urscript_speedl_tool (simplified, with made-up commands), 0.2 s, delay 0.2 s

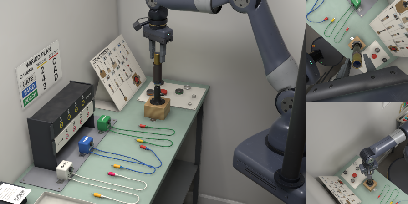R 15 671 1549, 0 100 0, -70 0 72, 41. Camera 912, 0 49 87, 100 0 0

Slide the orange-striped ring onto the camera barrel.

speedl(in_tool([-0.060, -0.005, -0.022, -0.24, 0.24, 0.33]), a=5)
rq_move(140)
